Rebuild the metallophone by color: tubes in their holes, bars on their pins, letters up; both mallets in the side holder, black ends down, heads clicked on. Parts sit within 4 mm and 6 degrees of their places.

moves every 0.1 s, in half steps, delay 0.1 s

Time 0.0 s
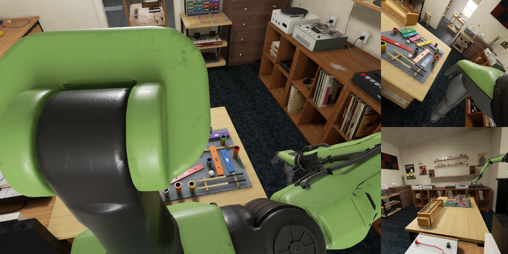C543 R581689385500600500480500598096t515488623i521606624m504606625r487607622e604583321

hold
R494500496502500502500
R484502487504498506500
R477502483504496508500
R475500483506496510500
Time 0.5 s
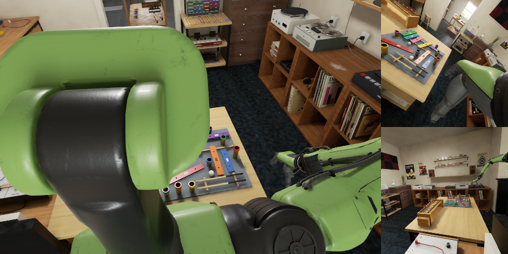C543 R579690384497600502479498598096t515488623i521606624m504606625r487607622e605585319

R473502481508496512500
R467506477508496512500
R463508475509494514500
R459506477511494514500
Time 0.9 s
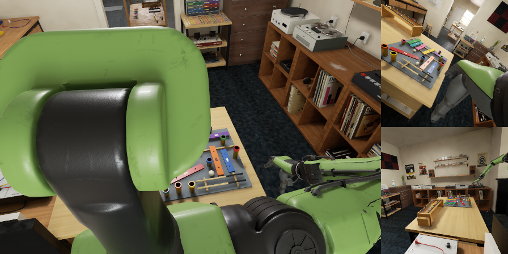C543 R572690380488599506476491597096t515488623i521606624m504606625r487607622e608591310

R445508472513494518500
R425512461517492525500
R414516453521490527500
R410516451523492527500
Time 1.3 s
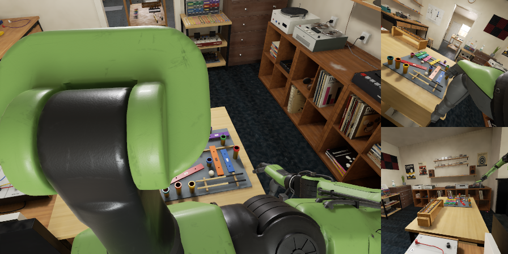C543 R558693373473595517474476593096t515488623i521606624m504606625r487607622e609607295

R420512455521494525500
R439508464515496519500
R453506470513496514500
R457504472512498512500
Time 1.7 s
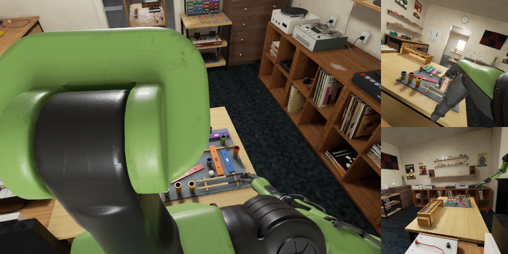C543 R542694364457586528475459588096t515488623i521606624m504606625r487607622e602627276

R457500470512498512500
R457498466514498512500
R457498466514500512500
R459496467514502512500
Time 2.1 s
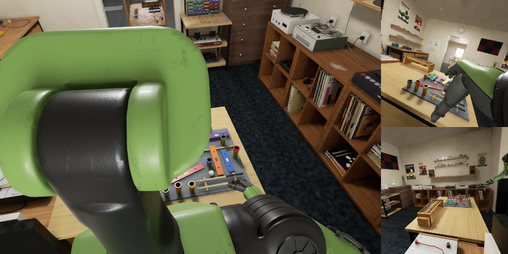C543 R532694358449578536478448583096t515488623i521606624m504606625r487607622e595636266

R463492471514500510500
R469492473512500508500
R475492473510502508500
R477492473510502508500
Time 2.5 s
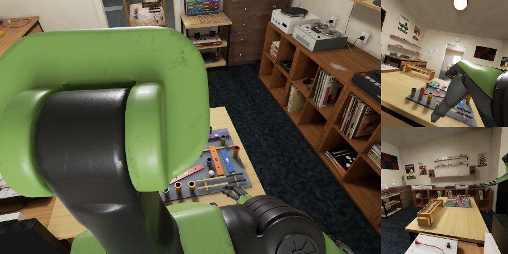C543 R524693352444571544483439577096t515488623i521606624m504606625r487607622e586642256

R483492481508502506500
R492496492
hold
hold
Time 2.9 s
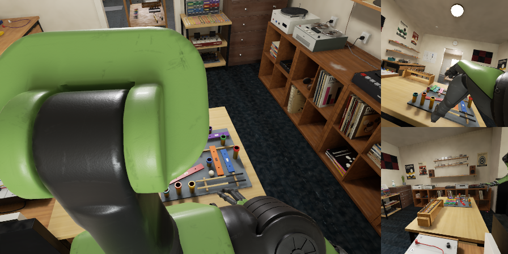C543 R521691349442567548487435575096t515488623i521606624m504606625r487607622e581644250

R500500500
hold
B500500498
B500500494
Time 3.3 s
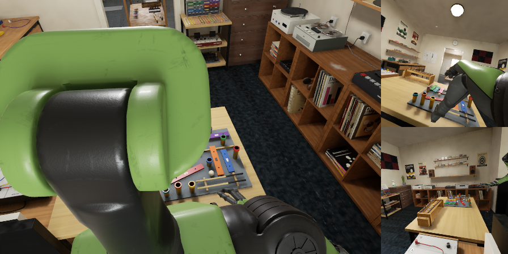C543 R521691349442567547487435575096t515488623i521606624m504606625r487607622e581644250

B500500488
B500500482
B500500475
B500500469
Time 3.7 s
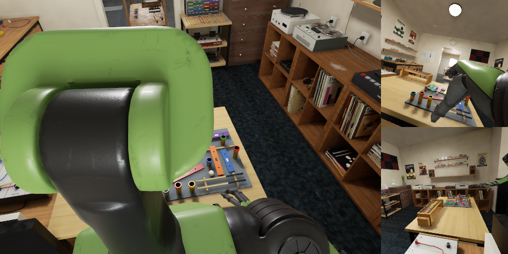C543 R525691348444567550490435576096t515488623i521606624m504606625r487607622e581644247

R500500500 B500500464
B500500459
B500500454
B500500448
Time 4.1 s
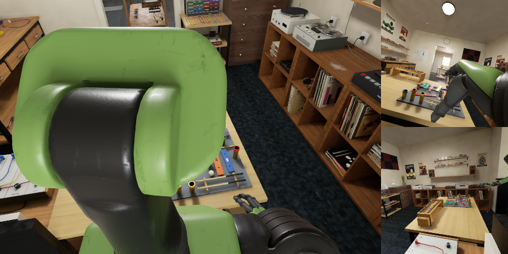C543 R535691343450567556498435576096t515488623i521606624m504606625r487607622e579644238

B500500444
B500500440
B500500436
R500502500 B500500431
